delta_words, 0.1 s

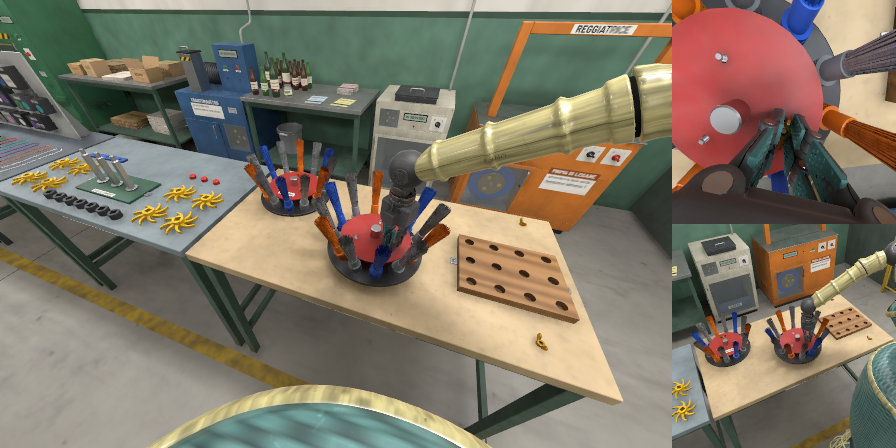R 162 508 496, 0 100 0, 70 0 -72, 12. Base. Camera 627, 0 67 75, 100 0 0

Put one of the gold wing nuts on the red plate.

R right 0 cw 17 open 15 B500500500
